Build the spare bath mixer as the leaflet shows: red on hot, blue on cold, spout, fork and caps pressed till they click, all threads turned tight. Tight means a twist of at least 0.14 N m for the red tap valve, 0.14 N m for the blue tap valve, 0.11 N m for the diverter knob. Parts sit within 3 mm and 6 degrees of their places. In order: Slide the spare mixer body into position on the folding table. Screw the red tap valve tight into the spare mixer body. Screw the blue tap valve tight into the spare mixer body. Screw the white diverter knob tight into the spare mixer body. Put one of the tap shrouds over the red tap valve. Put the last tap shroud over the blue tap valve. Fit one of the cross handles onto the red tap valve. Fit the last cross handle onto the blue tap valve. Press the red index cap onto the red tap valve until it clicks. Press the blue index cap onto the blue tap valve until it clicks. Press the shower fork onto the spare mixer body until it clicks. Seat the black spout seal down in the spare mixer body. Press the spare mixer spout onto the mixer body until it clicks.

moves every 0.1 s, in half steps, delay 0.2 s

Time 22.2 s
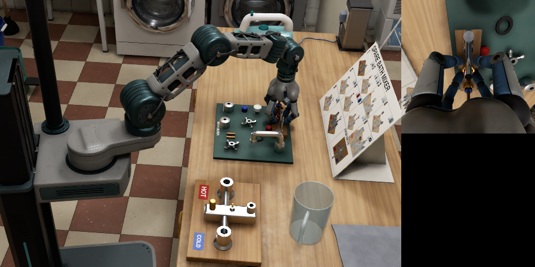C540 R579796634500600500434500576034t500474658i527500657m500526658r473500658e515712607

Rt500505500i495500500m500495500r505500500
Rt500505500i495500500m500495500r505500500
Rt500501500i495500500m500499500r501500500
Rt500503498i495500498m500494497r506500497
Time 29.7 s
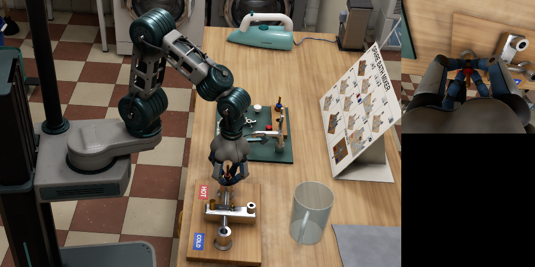C540 R529784545500600500430500429020t500481657i519500657m500520657r480500657e475685579

R498500499498604499500t500509495i484500491m499483491r517500491
R498498499500566500500t500503499i494500498m500494498r506500498
R500498500500526500500t500499500i501500500m500501500r499500500
Rt500497500i503500500m500503500r497500500
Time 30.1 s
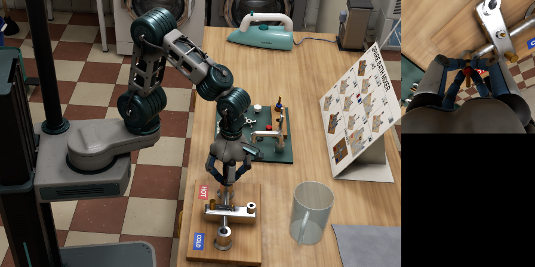C540 R529784545500600500400500500020t500481657i519500657m500520657r480500657e475685580

Rt500495500i505500500m500505500r495500500
Rt500494500i506500500m500505500r495500500
Ri504500500
Rm500502500
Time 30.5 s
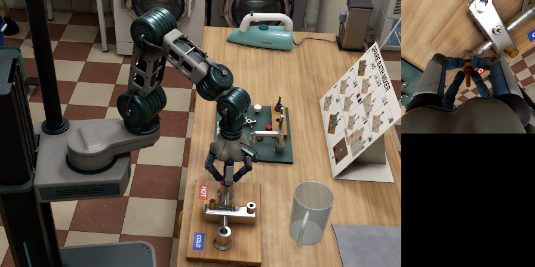C540 R529784545500600500400500502030t500476657i524500657m500525657r475500658e475685580

hold
R498500499
R498500499500492500500
R498500499500450500500
R500500500500406500500
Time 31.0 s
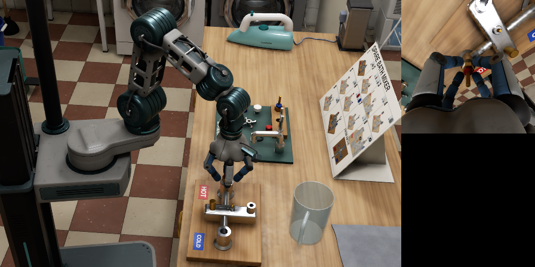C540 R528784545500600500400500500034t500473657i526500657m500527658r473500658e475685580

R500500500500384500500
R500500500502378501500
R500500500502378501500
R500500500500378500500
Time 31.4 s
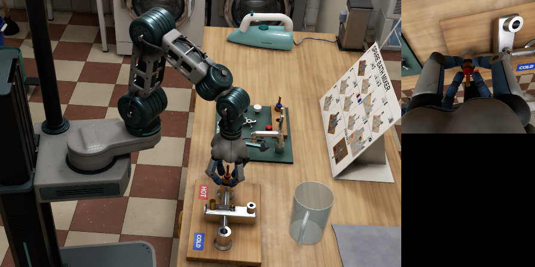C540 R528784545500600500428500430035t500473657i526500657m500527658r473500658e474685579

R500500500500378500500
R500500500500378500500
R500500500500378500500
R500500500500378500500
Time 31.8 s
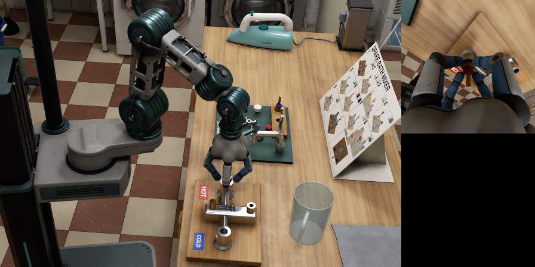C540 R528784545500600500509500400035t500473657i526500657m500527658r473500658e473685577

R500500500502378501500
R500500500502378501500e497500489
R500500500500378500500
R499500502500378500500
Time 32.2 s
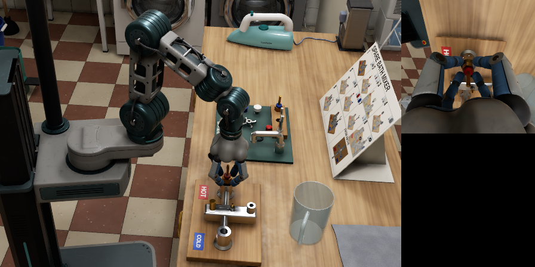C540 R528784545500600500583500445035t500473657i526500657m500527658r473500658e472684574

R499500498500378500500
R499500498500378500500
R500500500500378500500
R500500500500378500500
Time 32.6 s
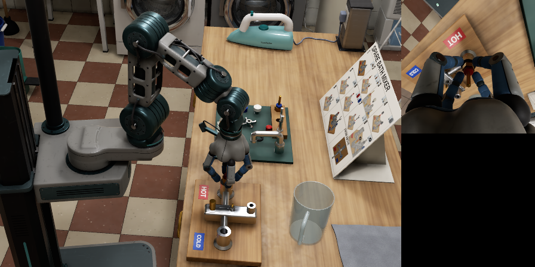C540 R528784545500600500595500531035t500473657i526500657m500527658r473500658e470684570

R500500500500378500500
R500500500500378500500t500504500i496500500m500495500r505500500
R500500500500378500500
R500500500500386500500t500504500i496500500m500495500r505500500
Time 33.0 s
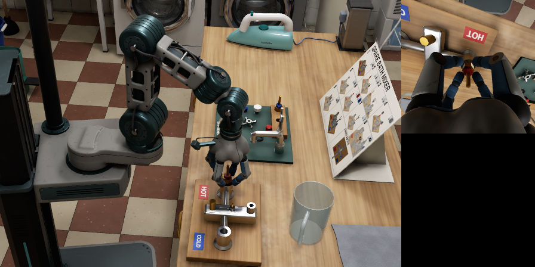C540 R528784545500600500535500594033t500474657i526500657m500526658r474500658e468684565

R500500500500428500500t500504500i496500500m500495500r506500500
Rt500504500i496500500m500499500r506500500
R500500500500496500500t500499500i496500500r501500499
Rt500499500i498500500m500500499r500500499
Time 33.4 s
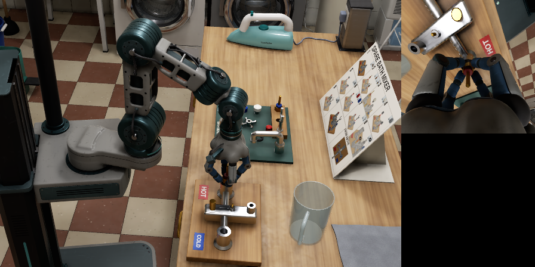C540 R529784545500600500482500598025t500478658i521500657m500522658r480500658e467684562

Rt500506497i493500496m500489495r511500495
Rt500512495i485500492m500481491r519500491
Ri485500492r519500491
hold
R498500499
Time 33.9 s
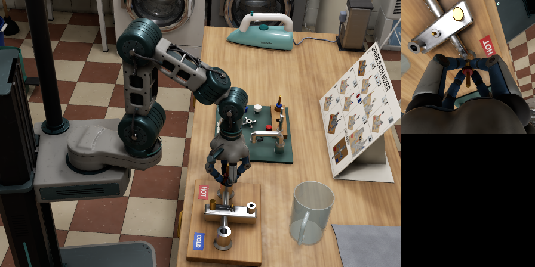C540 R528785545500600500482500598022t500479657i519500657m500521657r481500657e467684562

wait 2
R498500499500550500500t500512495i482500491m500480490r521500490
R498500499500598500500t500514494i480500490m500477489r523500488
R500500500499620502500t500514493i480500489m500476488r524500487
R501500498499622502500e516500530
R499500498500622500500
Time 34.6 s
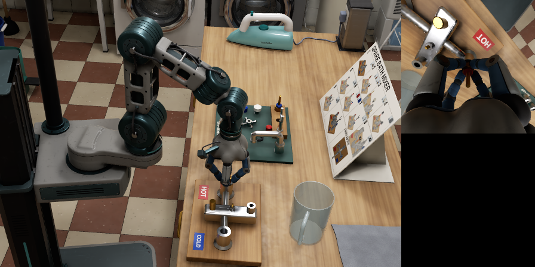C540 R528785545500600500537500593022t500480657i519500657m500521658r481500658e468684565

R499500498500622500500
R499500498500622500500
R499500498499622502500
R499500498499620502500
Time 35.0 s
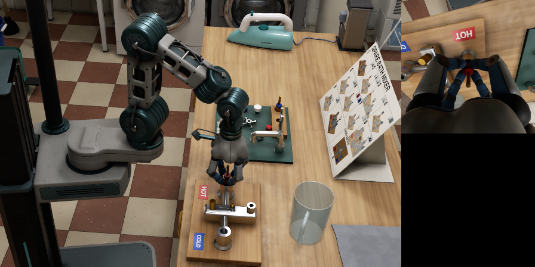C540 R528785545500600500595500530021t500480657i519500657m500521658r481500658e471684571

R499500498500620500500
R499500498498622499500
R498500499500622500500
R498500499500622500500
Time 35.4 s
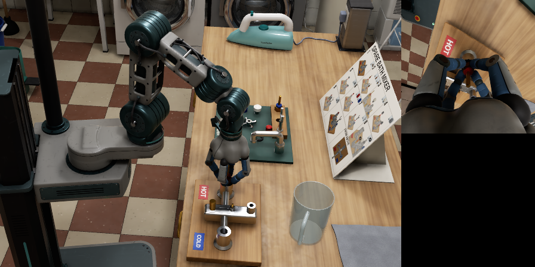C540 R528785545500600500584500445021t500480657i519500657m500521658r481500657e472684574

R496500499500622500500
R496500499500622500500
R498500499500620500500
R498500499499620502500
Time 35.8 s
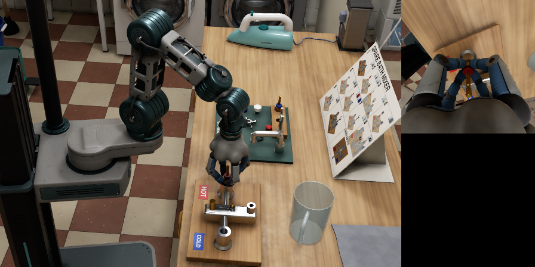C540 R528785545500600500510500400021t500480657i519500657m500521658r481500657e473685577

R498500499500622500500
R498500499500622500500m501476487
R498500501500620500500
R498500501500620500500
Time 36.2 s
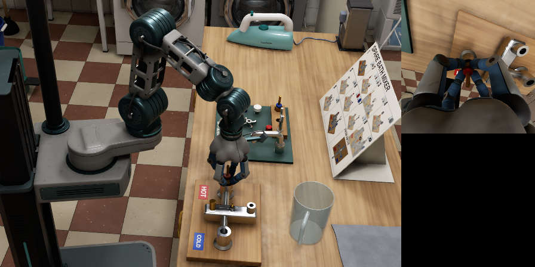C540 R529785545500600500429500429021t500480657i519500657m500520658r481500658e475685579

R498500501500614500500t500511495i485500492m501482491r518500491
R498500501500572500500t500504498i495500497m500494497r506500497
R498498501500528500500t500499500i501500500m500501500r499500500
Rt500497500i503500500m500503500r497500500
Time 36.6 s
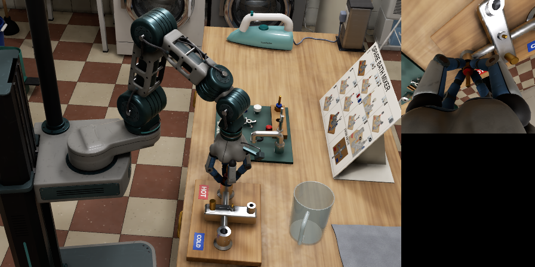C540 R528785545500600500400500496022t500479657i519500657m500521658r481500658e475686580

Rt500495500i505500500m500505500r495500500
R500500500
hold
Rt500500499i502500500m500502500r497500500
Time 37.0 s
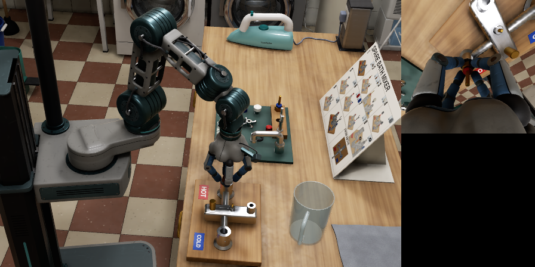C540 R528785545500600500400500499032t500474657i524500657m500525658r476500658e475686581

Rt500501500
Rt500500501
R501500498500492500500i501500501
R501500498500450500500
R500500500500404500500
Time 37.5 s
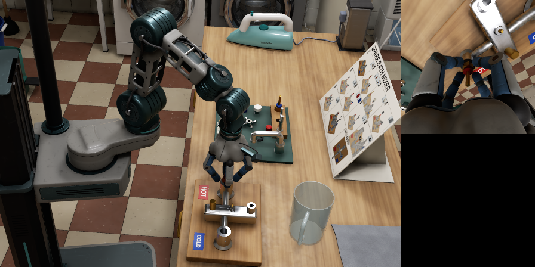C540 R528785545500600500400500496034t500474658i526500657m500527658r474500658e475686580

R500500500500382500500
R500500500500378500500
R500500500500378500500
R500500500500378500500
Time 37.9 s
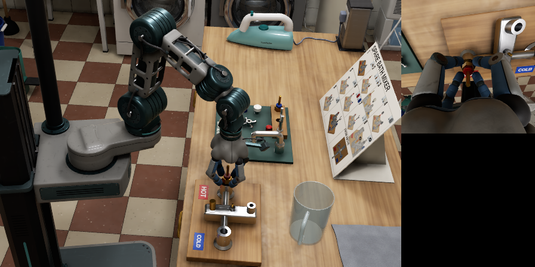C540 R528785545500600500431500427034t500474658i526500658m500527658r474500658e475685579

R498500499500378500500
R499500498502378501500
R500500500502378501500
R500500500500378500500
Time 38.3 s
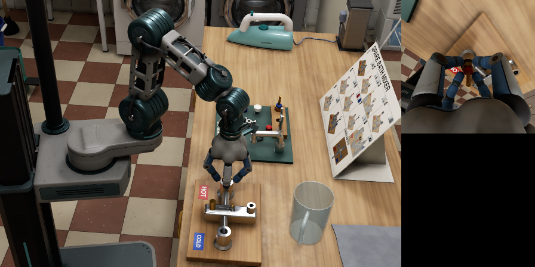C540 R528785545500600500514500401034t500474658i526500658m500527658r474500658e473685577

R500500500500378500500
R500500500500378500500
R500500500500378500500
R500500500500378500500
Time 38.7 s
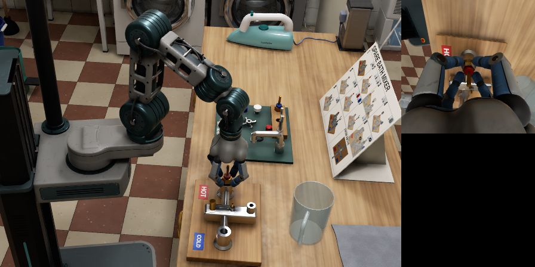C540 R528785545500600500586500449034t500474658i526500658m500527658r474500658e472684574

R500500500500378500500
R500500500500378500500
R500500500499378502500e496500484
R500500500499378502500
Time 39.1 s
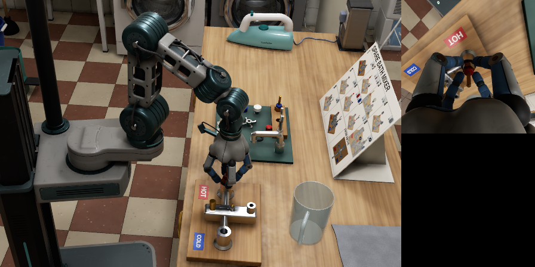C540 R528785545500600500594500535034t500474658i526500658m500527658r474500658e470684570

R500500500502378501500
R500500500502380501500t500506500i494500500m500494500r506500500
R500500500500380500500
R500500500500386500500t500506500i494500500r506500500
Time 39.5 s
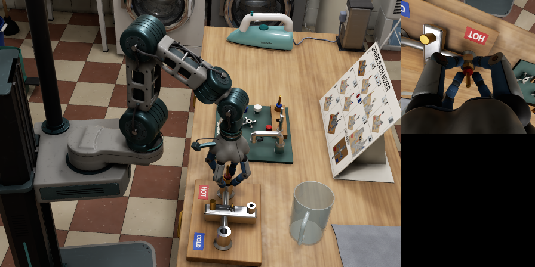C540 R528785545500600500532500595032t500475658i526500658m500526658r474500658e469684565

R498500499500426500500t500506500i494500500m500494500r506500500
Rt500506499i499500499m500494500r502500499
R499500502t500502499i497500499m500498499r504500498
Rt500507496i489500495m500490495r513500494
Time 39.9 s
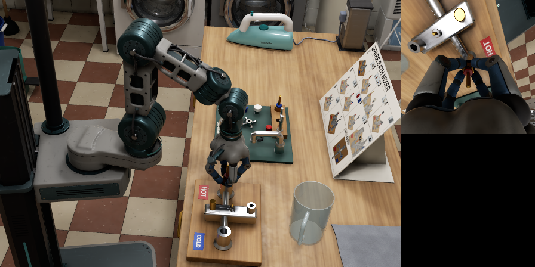C540 R528785545500600500477500597021t500481659i521500659m500521659r477500659e468684562

R500500500500508500500t500512493i480500490m500482490r522500489
R499500502500550500500i481500491r520500490
R499500502500596500500t500511495i482500491
R499500502500618500500t500511495i481500491m500482491r520500490
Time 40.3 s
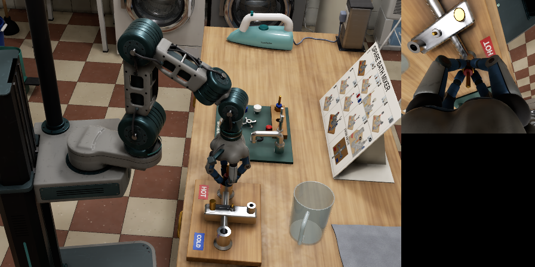C540 R528785545500600500492500600019t500482657i520500658m500520658r479500658e468684563

R499500502500622500500t500513494i479500489m500480489r523500488
R499500502500622500500t500514493i477500488m500478488r525500487
R501500502500622500500t500515492i476500487m500477487r526500486
R501498502500622500500
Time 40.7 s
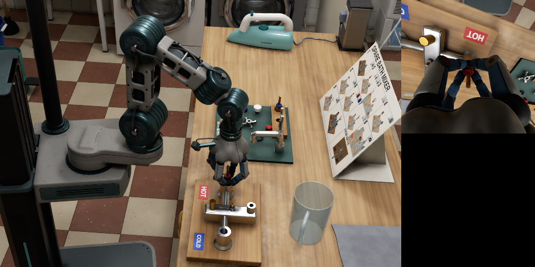C540 R528785545500600500571500570018t500482657i519500658m500520658r479500658e470684568

R501498502500622500500
R502498501500622500500
R502498501499622502500
R502498501499622502500
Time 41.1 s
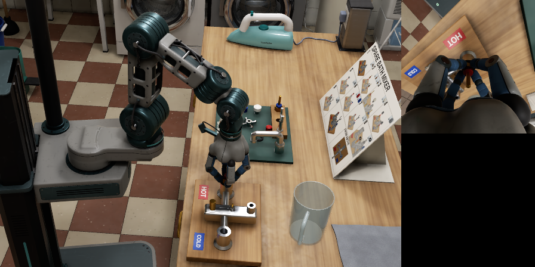C540 R528785545500600500599500488018t500483657i519500658m500520658r479500658e471684572

R501498498498622499500
R501498498498622499500
R501498498500622500500
R501498498500622500500
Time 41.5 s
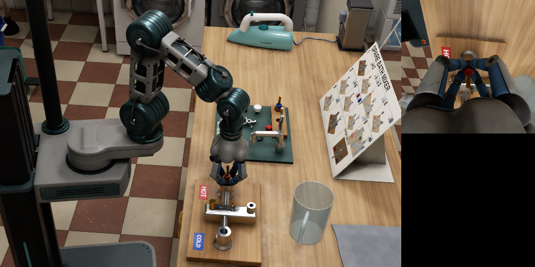C540 R529785545500600500553500415018t500483657i519500658m500520658r479500658e473685575

R499498498500622500500
R499498498500622500500
R499498498500622500500
R499498498500624500500
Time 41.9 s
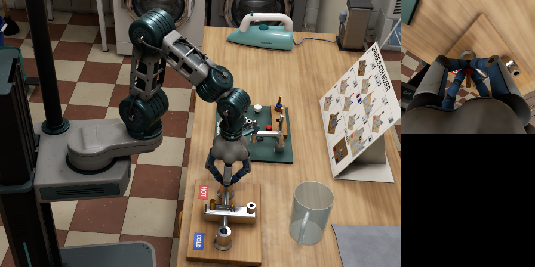C540 R529785545500600500468500405018t500483657i519500658m500520658r479500658e475685578

R498498499498624501500
R496498499499622502500
R496498499500614500500t500511495i482500491m500482491r519500491
R496498499500572500500t500504498i494500497m500494497r507500497
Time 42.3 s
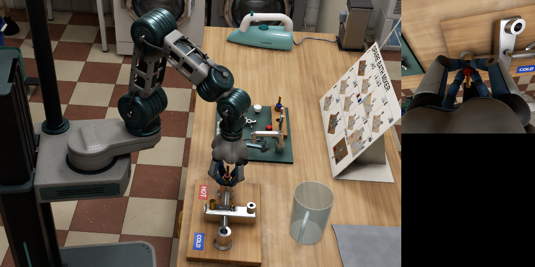C540 R529785545500600500406500466018t500483657i519500658m500520658r479500658e476685579

R498498499500528500500t500499500i501500500m500501500r499500500
Rt500497500i503500500m500503500r497500500
Rt500495500i505500500m500505500r495500500
R498500501t500492499i507500499m500507499r494500498
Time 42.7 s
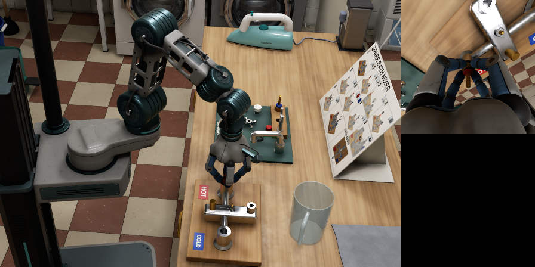C540 R529785545500600500400500499023t500480658i521500658m500522658r476500659e476686580

R499500502t500494500i505500500m500504500r497500499
Rr499500499
Rr501500500
hold
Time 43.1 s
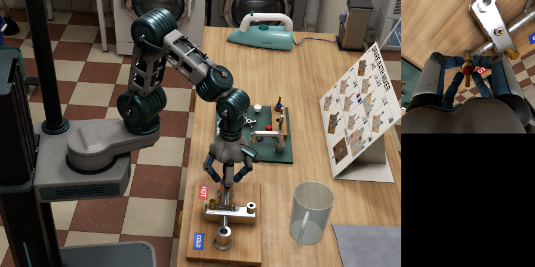C540 R528785545500600500400500498035t500473657i527500658m500527658r472500658e476686580

R499500502500492500500
R499500502500450500500i499500500
R500500500500404500500
R501500498500382500500
R499500498500378500500
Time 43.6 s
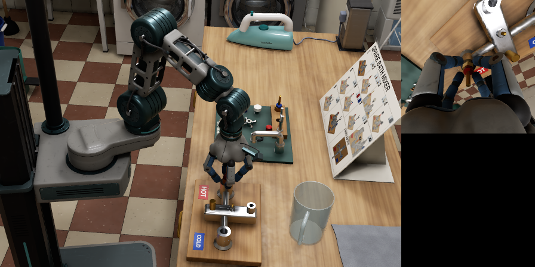C540 R528785545500600500403500474035t500473658i527500658m500527658r473500658e475685580

R498500499500378500500
R500500500500378500500
R500500500502378501500
R500500500502378501500
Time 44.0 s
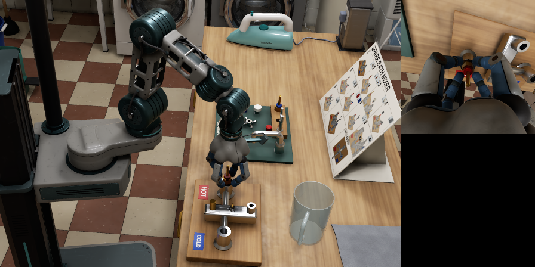C540 R528785545500600500459500409035t500473658i526500658m500527658r473500658e474685578

R500500500500378500500
R500500500500378500500e497498495
R500500500500378500500
R500500500502378501500
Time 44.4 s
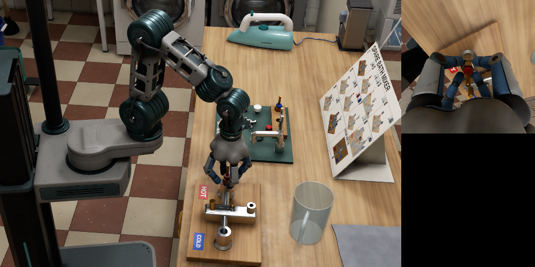C540 R528785545500600500546500411035t500473658i526500658m500527658r473500658e473685576

R500500500502378501500
R500500500500378500500
R500500500500378500500
R500500500500378500500
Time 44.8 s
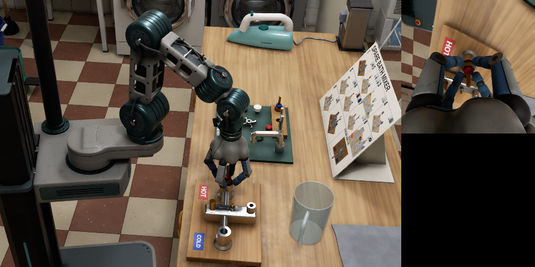C540 R528785545500600500598500480035t500473658i526500658m500527658r473500658e472684573

R501500498500378500500
R500500500500378500500
R500500500500380500500
R500498500500380500500t500505500i494500500m500494500r505500500
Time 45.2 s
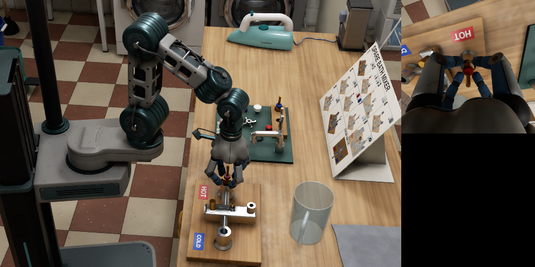C540 R528785545500600500577500564035t500473658i526500658m500527658r473500658e470684568

R500498500500378500500
R500500500502386501500t500505500i494500500m500494500r505500500
R500502500502428501500t500505500i494500500m500494500r505500500
R500500500500472500500t500505500i494500500m500499500r505500500
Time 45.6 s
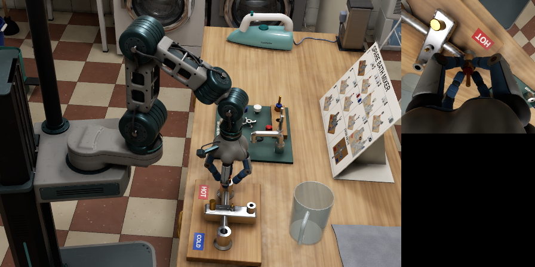C540 R528785545500600500499500600027t500477658i522500658m500523658r477500658e468684563

Rt500501500i497500499m500498499r501500500
Rt500506497i489500495m500489495r509500496
R500502500500510500500t500511493i481500489m500480490r518500490
R500500500500548500500t500515491i475500485m500476486r523500486
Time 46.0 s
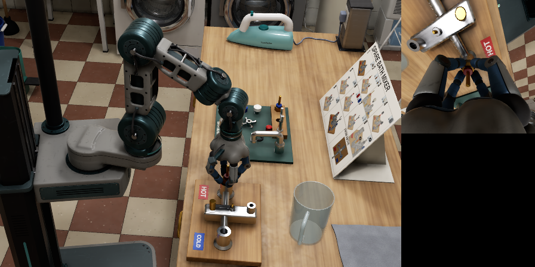C540 R528785545500600500477500597023t500479658i520500659m500521658r478500658e468684562

R500500500500588500500t500512493i479500488m500480489r519500489
R500498500500610500500t500510495i482500490m500483491r517500491
R500498500500616500500t500511495i480500489m500481490r519500490
R500498500498616499500t500513494i478500488m500479489r521500489
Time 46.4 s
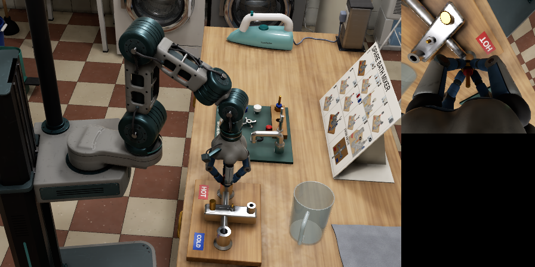C540 R528785545500600500520500598020t500480656i519500658m500519657r480500657e469684565

R501498498498614499500i477500487m500478488r522500488
R501498498500614500500
R501498498500616500500
R501498498499616502500
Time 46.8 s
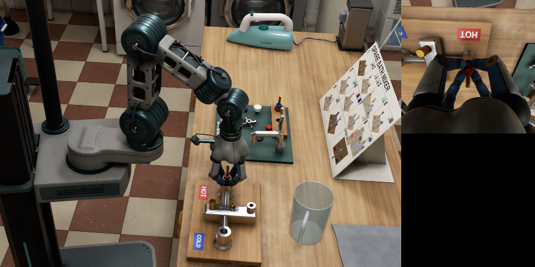C540 R528785545500600500586500550020t500480657i519500658m500519657r480500657e471684570

R501498498499614502500
R499498498500614500500
R499498498498616499500
R499498498498616499500
